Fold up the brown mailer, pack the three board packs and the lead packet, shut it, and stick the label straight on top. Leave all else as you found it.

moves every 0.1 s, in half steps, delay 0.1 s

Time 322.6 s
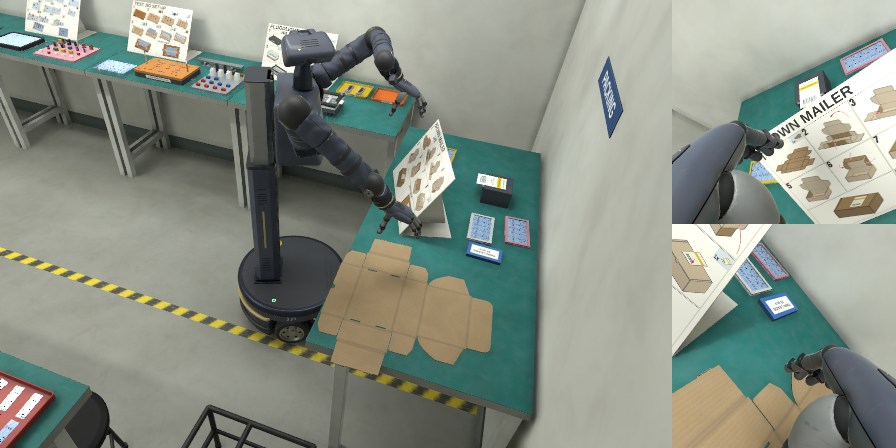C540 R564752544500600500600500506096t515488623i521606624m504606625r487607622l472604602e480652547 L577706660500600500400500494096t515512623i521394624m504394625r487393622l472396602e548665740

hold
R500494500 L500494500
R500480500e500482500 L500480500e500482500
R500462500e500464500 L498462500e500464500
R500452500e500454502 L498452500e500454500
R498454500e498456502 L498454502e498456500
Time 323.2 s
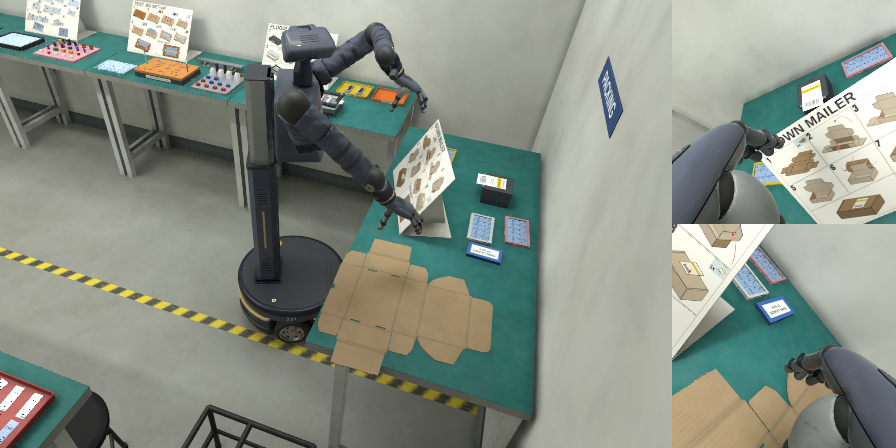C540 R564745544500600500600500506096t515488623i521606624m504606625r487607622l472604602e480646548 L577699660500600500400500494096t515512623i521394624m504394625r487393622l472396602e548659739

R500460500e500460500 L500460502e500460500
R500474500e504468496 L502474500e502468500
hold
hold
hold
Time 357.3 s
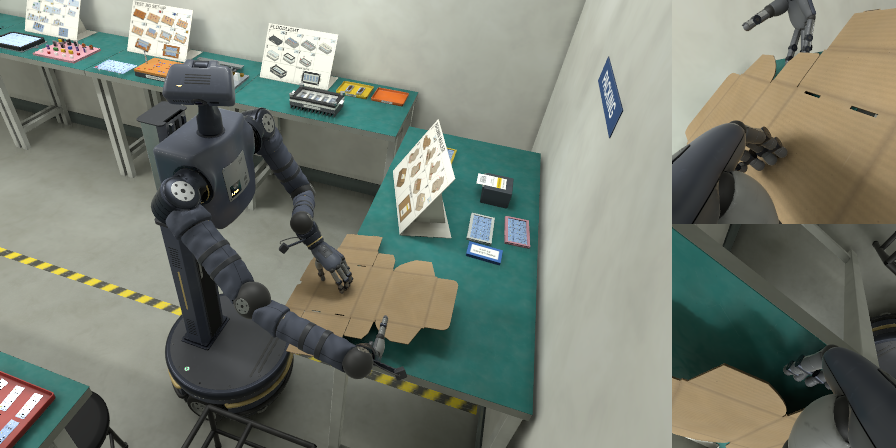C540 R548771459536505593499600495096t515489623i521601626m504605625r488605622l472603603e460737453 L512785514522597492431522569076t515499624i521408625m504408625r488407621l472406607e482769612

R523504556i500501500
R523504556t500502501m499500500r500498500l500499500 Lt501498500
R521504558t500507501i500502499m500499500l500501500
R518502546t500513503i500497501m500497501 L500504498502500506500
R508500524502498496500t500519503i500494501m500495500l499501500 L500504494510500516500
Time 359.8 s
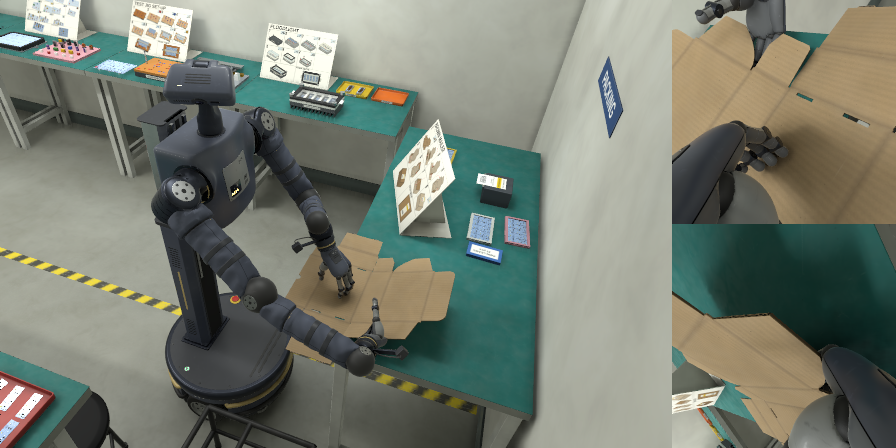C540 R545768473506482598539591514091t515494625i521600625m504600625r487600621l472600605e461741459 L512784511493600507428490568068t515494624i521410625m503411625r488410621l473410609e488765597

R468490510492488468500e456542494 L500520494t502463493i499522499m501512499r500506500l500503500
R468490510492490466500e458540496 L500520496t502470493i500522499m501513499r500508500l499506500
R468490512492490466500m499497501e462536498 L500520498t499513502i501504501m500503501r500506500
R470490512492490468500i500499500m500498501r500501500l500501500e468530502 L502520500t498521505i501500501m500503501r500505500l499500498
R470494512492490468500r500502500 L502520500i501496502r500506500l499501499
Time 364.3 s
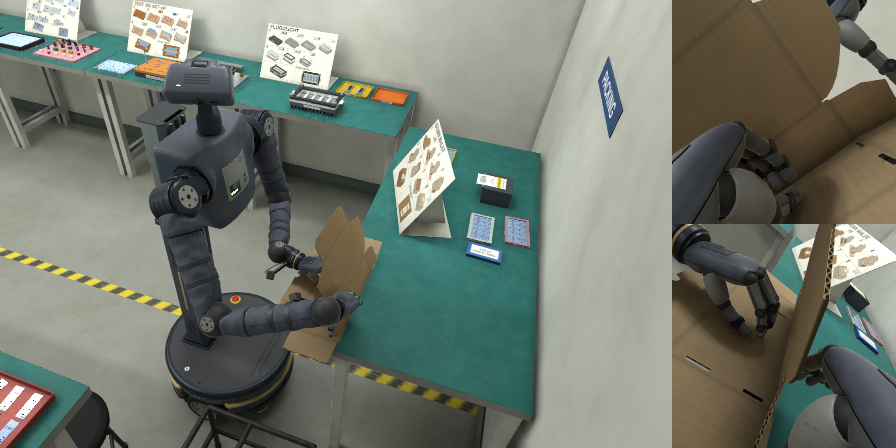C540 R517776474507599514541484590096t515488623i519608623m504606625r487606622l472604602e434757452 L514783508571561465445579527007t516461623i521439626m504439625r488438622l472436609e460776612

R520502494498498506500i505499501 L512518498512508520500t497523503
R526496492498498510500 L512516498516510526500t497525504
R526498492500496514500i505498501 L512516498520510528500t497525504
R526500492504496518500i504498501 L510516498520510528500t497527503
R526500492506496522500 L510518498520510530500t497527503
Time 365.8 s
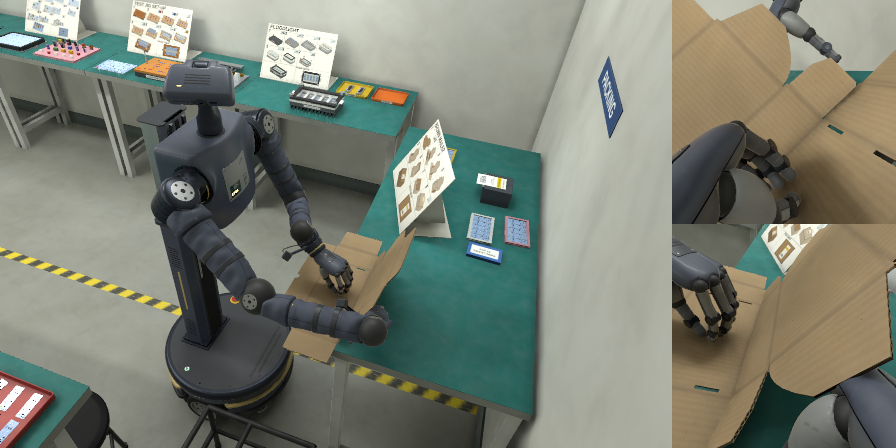C540 R534777466474593526556493583096t515491624i522602625m504602625r487603622l472600604e462736456 L516784506526594480425533557011t515464623i521439626m504439625r488438622l472436609e476772606

hold
R474502462t500502500i499498500m500498500r500498500l500501500 L488508508508498508500t499532502
R453500426498502498500t500503500i499497500m500497500r500497500l500499500 L482490514510498514500t499534501i500498500m500498500r500498500l500498500
R451496423498502494500t500507501i500496501m500498500l500499500 L488476536506496518500t499530500
R461492444496498490500t500502500i500498500m500498500r500498500l500502499 L497466564500492522500t499518498i500496500m500496500r500496500l500496500
R470490460494494486500l500498501 L505458588496490526500t500486500
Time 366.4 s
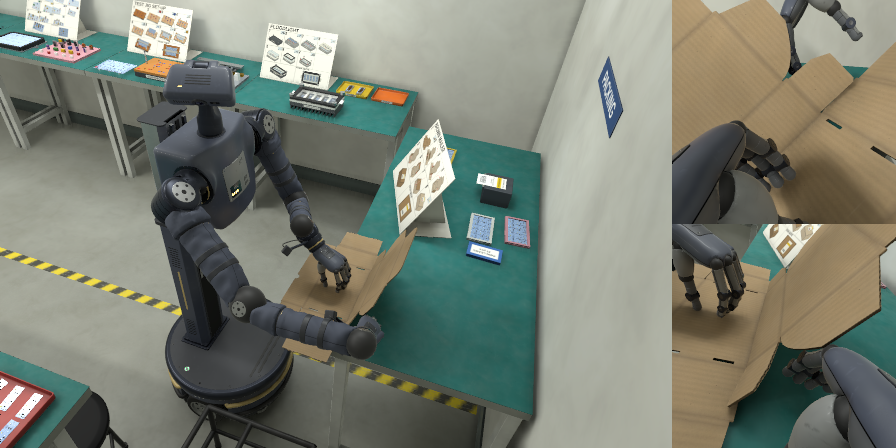C540 R527777454476594525556493582090t515495624i521599625m504600625r487601622l472599605e456738450 L514781510518597484421524557043t514495626i521437626m504437625r488437622l472435609e476772606

R472488468492492484500t500501500i500499500m500497500r500497500l500503498 L507458598494490528500t501497500i500497499m500496500r500495500l500495500
R470488472492492484500t500501500l500497501 L503460594494490528500t502489501i500505498m500501499e505490560
R464490476492492484500t500503500i500497500m500497500r500497500l499504498 L497466582496494530500t501489499i500493500m500494500r500494500l500494500
R452492496492490484500t500507501i500496500m500499500l500497502 L483476556496500532500
R438492515490488484500t500503500m500497500r500498500l500504498 L470488534498508536500t500495499i500490501m500492501r500495500l500495500
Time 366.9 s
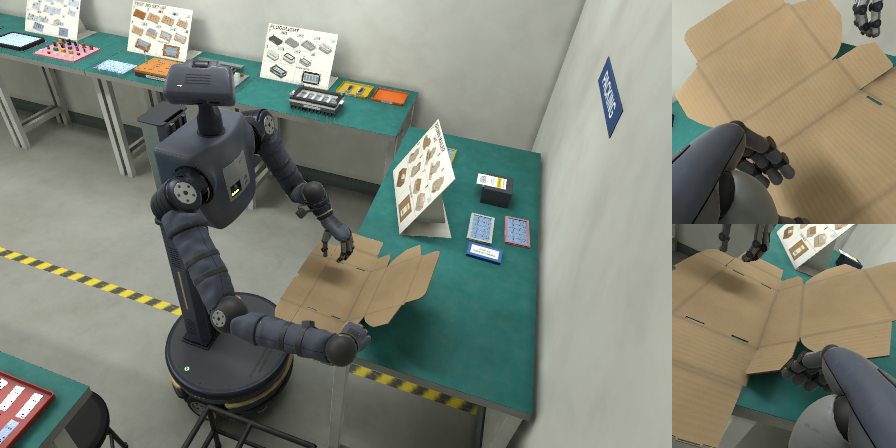C540 R518773444490598516549490587083t515498624i521595625m504596625r487597622l472601604e441744442 L513770535491597479413502549036t515483625i521432625m504431625r488429622l472427609e477770621

R430492525488488484500t500507500i500497500r500497500l500497502 L462492524498510536500t500501499i500494500m500495500r500495500l500495500
R432492525488488486500t500514500i500493501m500495500l500494503 L464492522496510534500m500496500
R446496533492490490500t500502500i500498500m500499500l500499501 L466496522492510534500t500505500i500495500m500495500r500495500l500495500
R464500542494492496500t500494500i500501500m500499500l500496502 L470498524486508532500
R477504550494494500500 L474500526480506528500t500507500i500494500m500494500r500494500l501495500
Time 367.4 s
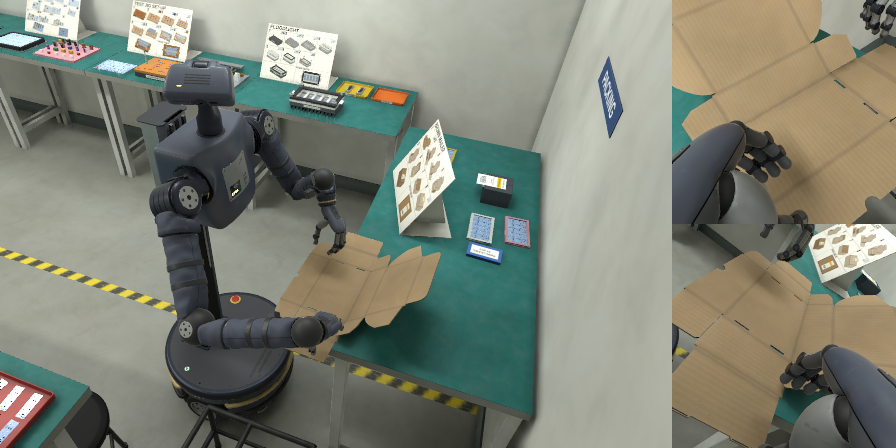C540 R501772452502600506538494592068t515508625i521590626m504592625r487593622l472598606e422751441 L502768541459588476421478557046t515484624i521422625m504422625r488422622l472419609e473771624

R485504554494496502500 L476502528476504526500t500503500i500497500m500497500r500497500l500497500
R489506556496498502500 L474502528474502526500t500507500i500493500m500493500r500493500l500494500
R489506556496498502500 L474502526474502526500t500503500i500497500m500497500r500497500l500497500
R491506552496498502500 L472506526474504526500t500508500i500493500m500492500r500492500l501494499
R496506546498498502500 L468510524474504526500t500503500i500497500m500497500r500497500l500497499
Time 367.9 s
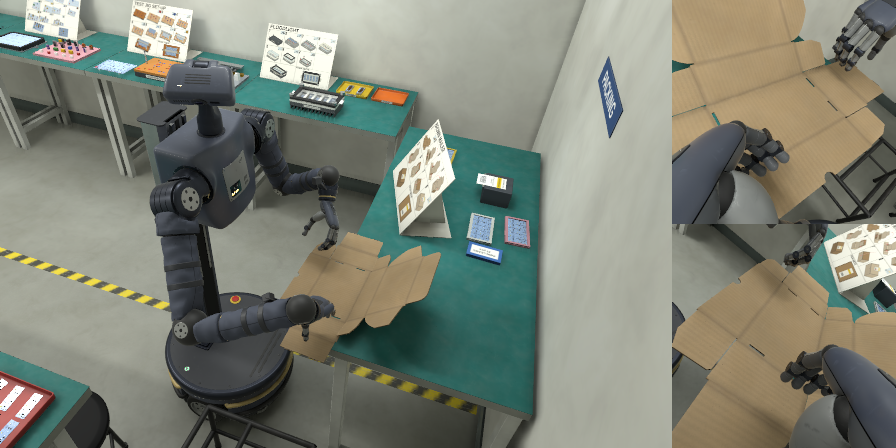C540 R498773466501600501535499594076t515501625i521592626m504592625r487593622l472595607e420755444 L494767548438567459429475565061t515491624i521415625m504415625r488414622l472412610e458772634

R500506538 L458516522472502524500t500508500i500492500m500492500r500492499l500493498
R504506530 L452522520472500524500t500504500i500497500m500497500r500497499l500497499e406500513
R504504526 L448526519472500524500t500509500i500492500m500492500r500492500l500493497e406496507
R504504524 L448526517472500524500t500504500i500496500m500496500r500496500l500497499e412492507
R506504524 L448526517472500524500t500508500i500493500m500492500r500492500l500494497e420488503
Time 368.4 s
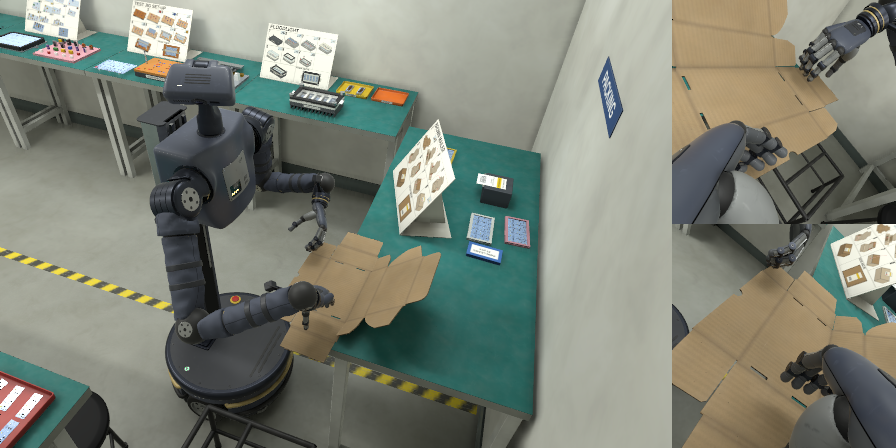C540 R498774475500600500535500594076t515501625i521592626m504592625r487593622l472595607e421757447 L481771553426539445435478573082t515502625i521404626m504405625r488404622l472403606e434772638

R506506528 L452528518472502522500t500504500m500495500r500496500l500497498e428488497
R514508534 L462542512474504518500t500507499i500494499m500492500r500493500l500494497
R522510540 L474558506478508514500t500504499i500496499m500495500l499495497
R530512546 L484570502480510512500t500507497i500492497m500492498r500492498l500494497
R534514546 L494572498480510510500t500503499i500496499m500497499r500497499l499496498
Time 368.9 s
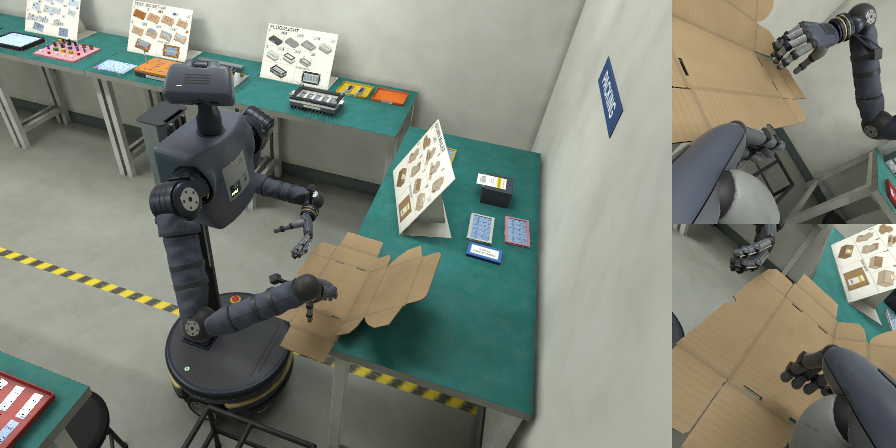C540 R501776483500600500535500594076t515501625i521592626m504592625r487593622l472595607e425759450 L470780556420513442440485579096t515510624i521397625m504396626r488396622l472398604e423770636

R530514544 L502562492482508510500t500510495i500492496m500492496r500492496l500494496
R526514540 L514548486482506510500t500505497i500496497m500496497r500495498l499494496
R524516536 L526532480484504508500t500508495i500492494m500491495r500491495l500490493e548516474
R524516532 L534522478484502508500t500503498i500496497m500498499r500498499l499494496e554514483
R522516530 L534518478486502508500t500506496i500489492m500492494r500492494l500492493e550512481
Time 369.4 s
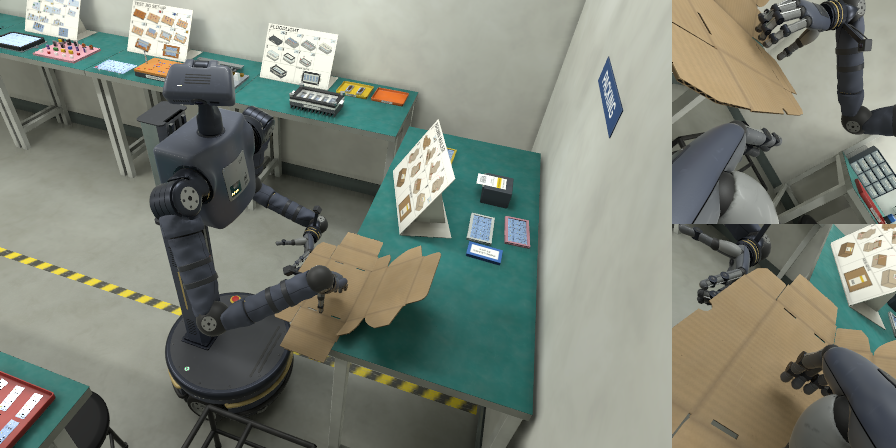C540 R509781496500600500535500594076t515501625i521592626m504592625r487593622l472595607e433761458 L474795552416494447447496585096t515521618i521387620m504385620r487384617l472390598e434775628

R520516528 L526514480488500508500t499504497i500495496m500496497r500496497l500495496e542508480
R514520520 L510506488492500504500t500510493i500490493m500490493r500492494l499493494e520502492
R508524512 L494502498t500505497i500497498m501496498r500496497l499494495
R506526508 L486498504t501508493i500491493m501491493r500492493l497491490
R506528508 L486498504i500494494m500494494r500493494
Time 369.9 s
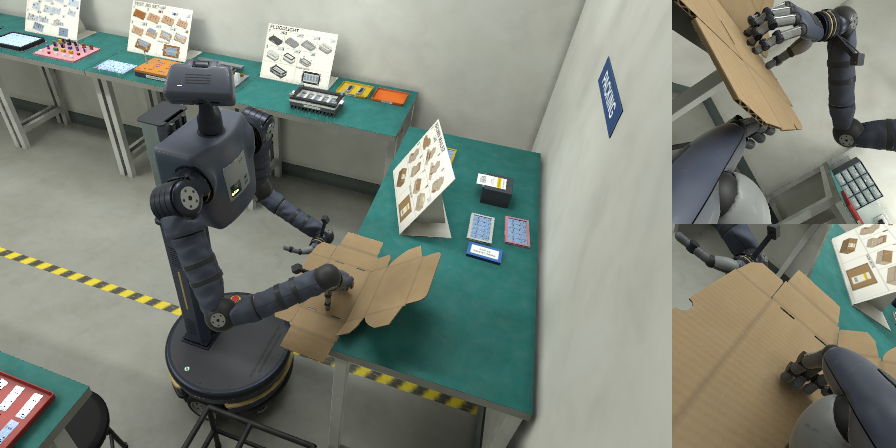C540 R513785501501600500535499594076t515500625i521591626m504591625r487593622l472595607e436762461 L477797549416486448448500585096t515531612i521376613m504376614r487376610l471381591e439776626

R504530504t499502500i500502500m500502501 L494500502t500505495
R502530502t499505500m500503501
Rt499506500i500505499
Rt498507500i499506499
Rt498508501i499507500m500503501
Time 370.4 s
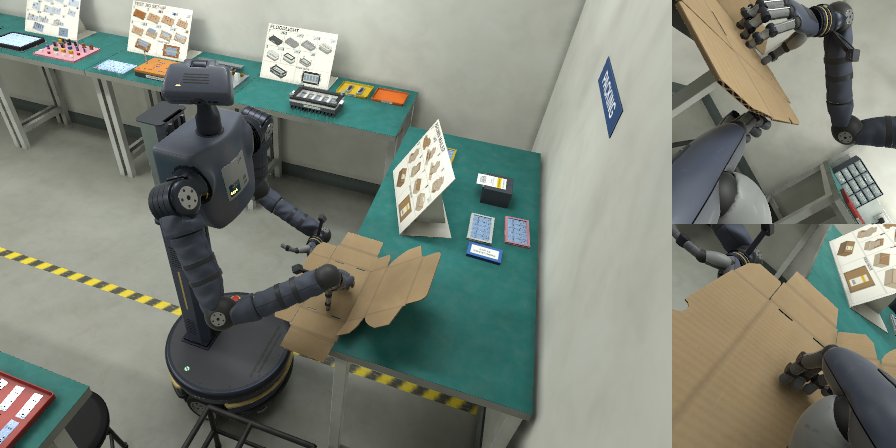C540 R514785502501600501535498594078t516497624i522589625m504591625r487593622l472595607e436762462 L475796550416486448448500585096t515536606i521370607m504370608r487370605l469375583e438776626

Rt498509501i499505500m499503501
Rt497510501i500502500m499504502 L506502498
Rt497511501 L508502498
Rt497512501i500501500m499505502
Rt497513501
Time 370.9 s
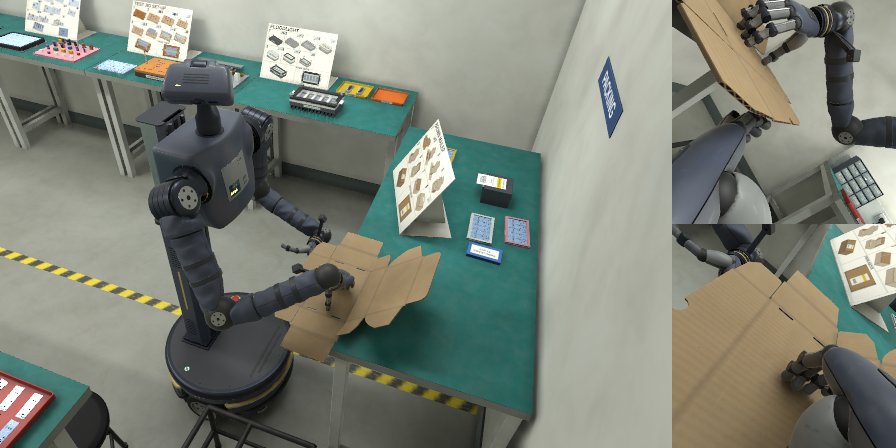C540 R514785502502600501535499594081t516497624i521595625m504591624r487593622l472595607e436762462 L475796550416486448448500585096t515536606i521370607m504370608r487370605l469375583e438776626

Rt497514501i500499500
Rt497515501m499506502
Rt496516501i500498500 L502486500502500500500
L498458502502500498500
Rt496517501i500498500m499507503 L502436500504500494500
Rt496518501 L514430496508500488500
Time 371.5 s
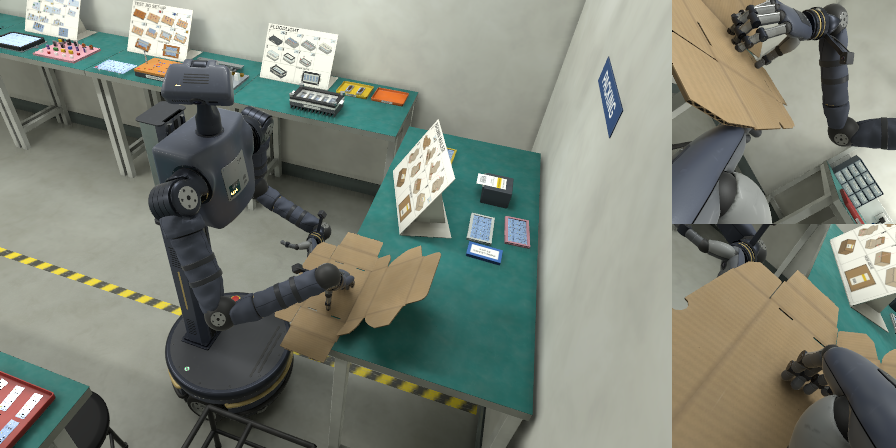C540 R514785502502600500535499594079t515498624i521593625m504591625r487593622l472595607e436762462 L475789550415489448447500585096t515536606i519370607m504370608r487370605l469375583e435775629

Ri500498500m498507502 L526430492512500480500
Rt497516500i500499500m498508502 L532434490514500472500
L536440488516500466500i505499500
Rt498515500 L536446488518500466500
L534456490518500466500i501500500m503498499
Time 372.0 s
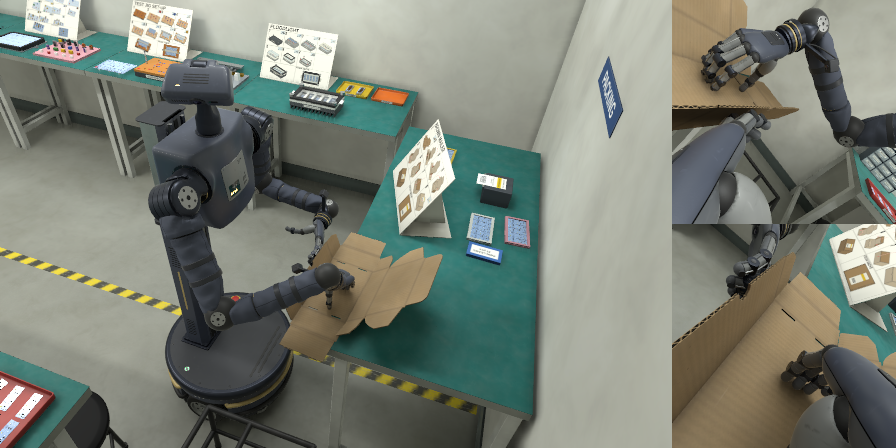C540 R514785502502600500535499594074t514503624i521592625m502593625r487593622l472595607e436762462 L481773548416518449448499585096t515536606i522370607m502372609r487370605l469375583e443773635

Rt498513500m501506501 L534474492518500466500i499500500m503497498
L534490492518500466500m503497498
Rt499512500m502506501 L534500490518498468500
Rt499511500 L534508490518498466500m499500500r501498498
L534516490518500466500e532498494
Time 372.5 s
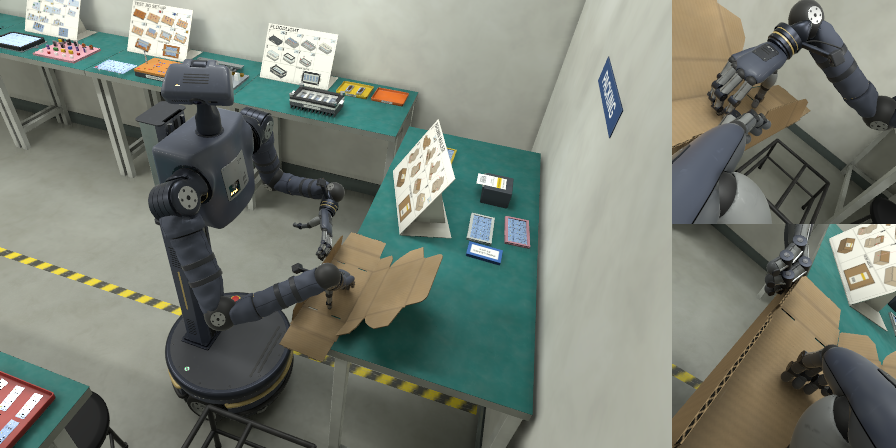C540 R514785502502600500535499593074t514504624i521592625m503593625r487593622l472595607e436762462 L488770546427551455448500585096t515536606i521370607m505369607r487370605l470379588e455771638

Rt499510500 L536526490518500466500l499495494
L538534490520498468500l498494493
Rt499509501m502505501 L534530492516498474500l498494493
Rt499508501 L522518496508498486500l498495493
L512512500
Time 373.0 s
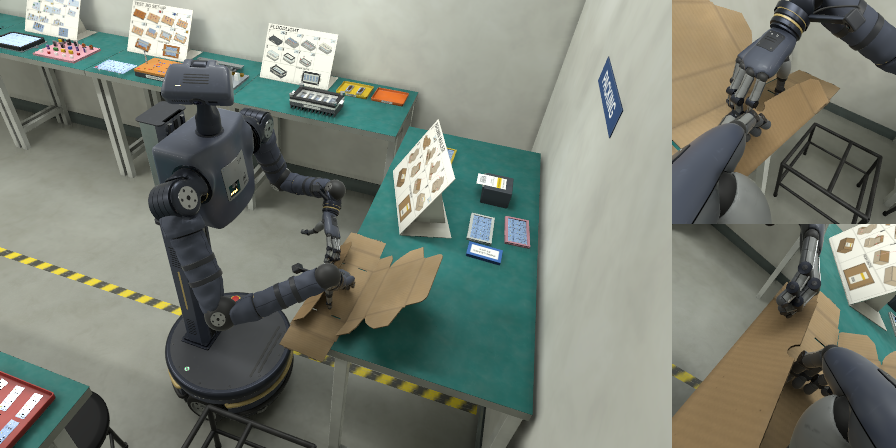C540 R514785502502600500536499593074t515504624i521592625m504593625r487593622l472595607e436762462 L495776544441572464448501585096t515536606i521370607m504369608r488369604l470376585e460771637

Rt499508501
Rt499507501 L504500502498498508500l498496494
L490484508492498522500
L476474514486500532500t500499500i500501500m500501501r499501501l499498497
Rt499506500m502505502 L464476518482498534500
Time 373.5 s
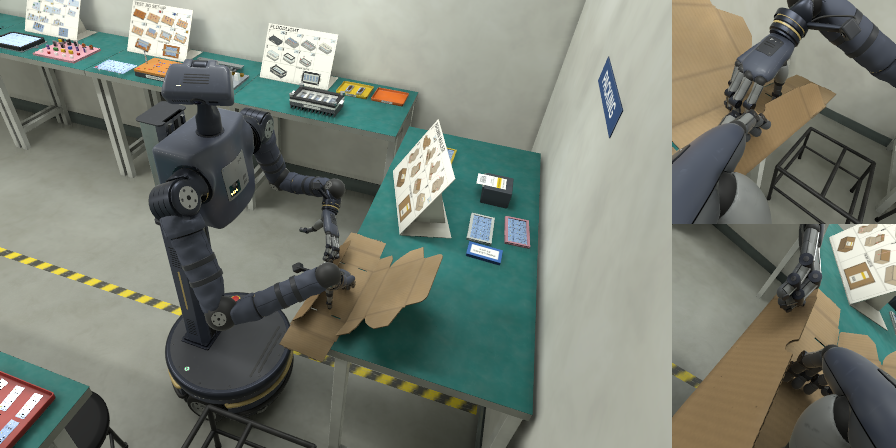C540 R514785502502600499536500593074t515503625i521592625m504592625r487593622l472595607e436762462 L491772546434563459447501585096t515536606i521370607m504369608r488369604l469374582e458771638

Rm502506502 L460486528482494534500t500498502r500504504l501504505
L466500546482488532500t500494505i500503503m500502501
L479512562482482528500t500487509i500507505m500505502r500505504l501504504e404486533
Rt498506500 L497518574484476524500t501477512i499513507m500508503e404482527
Rt498505500 L517522580486472520500t501479510i499512506m500507503r500503503l500501501
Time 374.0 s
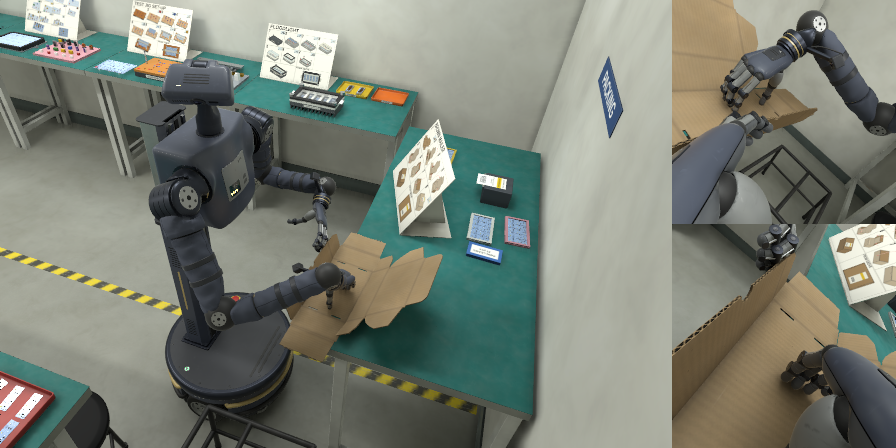C540 R514785502502600500536499593074t515502624i521592625m504592625r487593622l472595607e436762462 L483770559429537440436501577096t515522616i521379612m504375611r487375609l471382591e435768645

L535524584486468516500t501476509i500512505m500507503r500503502
L545522586488468512500t499515494i501497501m500500504r500505504l500504504
L551520587488468512500t499518494i501493499m500504507r500505504
Rm501507501 L563516563490470510500t499515495i500495500m500505507r500505504l500504504
Rt498505501 L584510511496474504500t500503498i500502502m500505503r500505503
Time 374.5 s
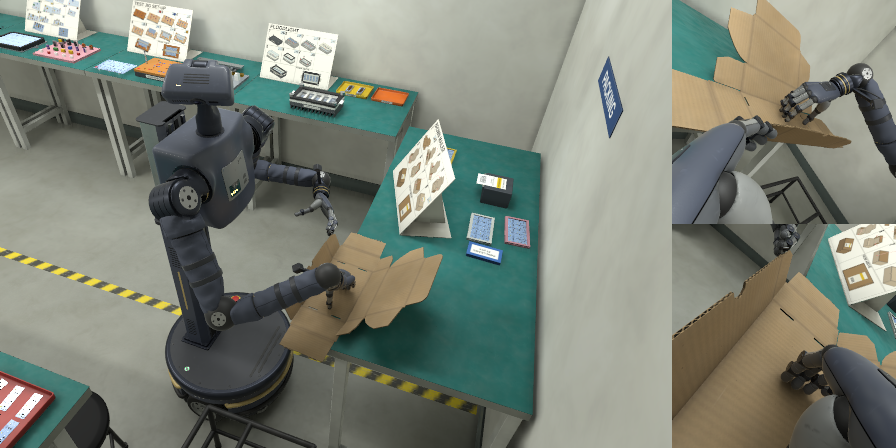C540 R514785502502600500536499593074t515502624i521592625m504592625r487593622l472595607e436762462 L496775580447521418416500554096t515524617i521380615m504382619r488381615l472386596e424764647

L600504471500480500500t500497501i500505503m500505502r500505503l500503502
Rt498504501m502508501 L604500457502482500500t500496503i500505504m500503502
L604500457504482500500t500496503i500504503m500504503r500504502l500503502
Rt498504500 L602500457504482500500i500505503m500502502
L584500465502484500500t500495501i500503501m500501500l500501501
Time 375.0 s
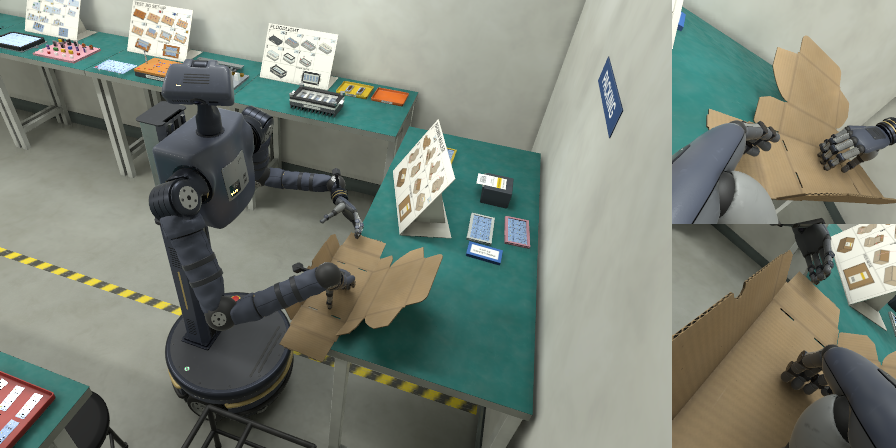C540 R514785502502600500536499593074t515502625i521592625m504592625r487593622l472595607e436762462 L520775572461522411408500540096t515520620i521387620m504388622r488387618l472390598e438770642

Rt498503500 L544502478t500498501i500502501m500501500
Rm501509501 L514502492
Rt498503500 Lt500501500
hold
Lm500499500
hold
